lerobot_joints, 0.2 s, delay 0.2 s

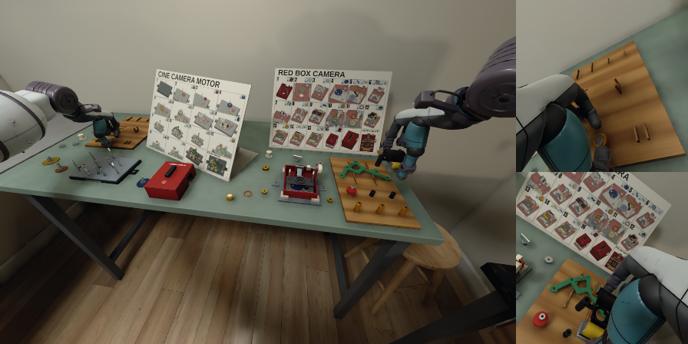R joints 134 66 -87 122 67 -76 58, 713 -272 137, 1 0 -100, 100 -1 1, 56, tips 22 6 154, 22 110 155, 9 55 79. L joints 106 67 -64 66 69 -56 17, 873 713 15, 4 1 -100, -96 -29 -4, 16, tips 24 -32 133, 26 -84 135, 9 -54 93. Torso joints 281. Base. Head 9 39. Camera 262 13 421, 77 12 -63, 15 -99 0
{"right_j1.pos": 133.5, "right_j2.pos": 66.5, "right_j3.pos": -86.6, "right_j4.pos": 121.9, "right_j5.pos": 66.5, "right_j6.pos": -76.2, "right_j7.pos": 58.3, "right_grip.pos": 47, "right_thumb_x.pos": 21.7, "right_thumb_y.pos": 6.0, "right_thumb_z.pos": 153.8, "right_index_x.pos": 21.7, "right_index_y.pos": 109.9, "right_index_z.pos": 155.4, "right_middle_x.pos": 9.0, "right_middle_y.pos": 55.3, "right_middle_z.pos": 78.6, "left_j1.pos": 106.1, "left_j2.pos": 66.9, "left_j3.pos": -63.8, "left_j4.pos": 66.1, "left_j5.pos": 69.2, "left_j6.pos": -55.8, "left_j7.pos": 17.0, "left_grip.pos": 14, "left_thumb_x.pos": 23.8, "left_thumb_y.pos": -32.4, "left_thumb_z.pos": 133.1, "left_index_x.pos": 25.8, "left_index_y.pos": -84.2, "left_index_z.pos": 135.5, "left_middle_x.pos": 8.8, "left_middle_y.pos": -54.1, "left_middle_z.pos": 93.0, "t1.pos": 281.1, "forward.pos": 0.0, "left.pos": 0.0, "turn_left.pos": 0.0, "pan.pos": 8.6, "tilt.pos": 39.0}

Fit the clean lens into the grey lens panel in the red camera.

{"right_j1.pos": 133.5, "right_j2.pos": 66.4, "right_j3.pos": -86.6, "right_j4.pos": 121.9, "right_j5.pos": 66.5, "right_j6.pos": -76.3, "right_j7.pos": 58.3, "right_grip.pos": 35, "right_thumb_x.pos": 22.1, "right_thumb_y.pos": 21.0, "right_thumb_z.pos": 153.8, "right_index_x.pos": 22.6, "right_index_y.pos": 95.3, "right_index_z.pos": 155.6, "right_middle_x.pos": 9.0, "right_middle_y.pos": 54.9, "right_middle_z.pos": 79.3, "left_j1.pos": 106.1, "left_j2.pos": 66.9, "left_j3.pos": -63.8, "left_j4.pos": 66.1, "left_j5.pos": 69.2, "left_j6.pos": -55.8, "left_j7.pos": 17.0, "left_grip.pos": 7, "left_thumb_x.pos": 23.8, "left_thumb_y.pos": -37.4, "left_thumb_z.pos": 133.1, "left_index_x.pos": 25.8, "left_index_y.pos": -77.4, "left_index_z.pos": 135.5, "left_middle_x.pos": 8.8, "left_middle_y.pos": -54.1, "left_middle_z.pos": 92.4, "t1.pos": 281.1, "forward.pos": 0.1, "left.pos": 0.0, "turn_left.pos": 0.0, "pan.pos": 8.5, "tilt.pos": 39.0}
